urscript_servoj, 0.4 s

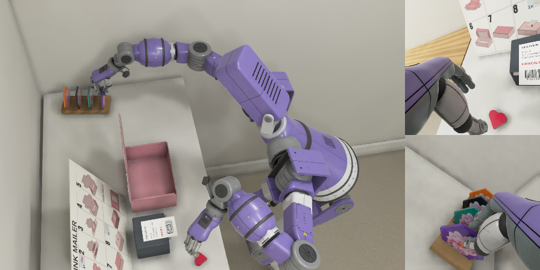R joints 133 54 -93 53 90 -55 2, 700 -450 84, 7 -1 -100, 100 -5 7, 1, tips 16 37 124, 22 53 126, 3 52 124, -12 51 121. L joints 145 79 -85 135 73 -105 86, 427 319 133, -1 -1 -100, -80 -60 2, 62, tips 15 -9 124, 21 -85 125, 4 -85 125, -13 -86 122. Torso joints 289. Base. Camera 566 1080 1559, -12 -64 -76, -98 18 1
servoj([2.3222, 0.9396, -1.6253, 0.9301, 1.5711, -0.9522, 0.0436]) # right
rq_move(253) # right
set_thumb([0.016, 0.037, 0.124]) # right
set_index([0.022, 0.053, 0.126]) # right
set_middle([0.003, 0.052, 0.124]) # right
set_ring([-0.012, 0.051, 0.121]) # right
servoj([2.5387, 1.3820, -1.4882, 2.3611, 1.2827, -1.8282, 1.5007]) # left
rq_move(91) # left
set_thumb([0.015, -0.009, 0.124]) # left
set_index([0.021, -0.085, 0.125]) # left
set_middle([0.004, -0.085, 0.125]) # left
set_ring([-0.013, -0.086, 0.122]) # left
set_torso([0.289])
set_base([0.000, 0.000, 0.0000])

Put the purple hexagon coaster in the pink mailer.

servoj([2.3843, 1.1299, -1.6879, 1.2472, 1.5019, -0.9580, 0.1958]) # right
rq_move(255) # right
set_thumb([0.019, 0.071, 0.107]) # right
set_index([0.019, 0.030, 0.115]) # right
set_middle([0.004, 0.045, 0.121]) # right
set_ring([-0.012, 0.049, 0.120]) # right
set_thumb([0.015, -0.008, 0.124]) # left
set_index([0.021, -0.086, 0.125]) # left
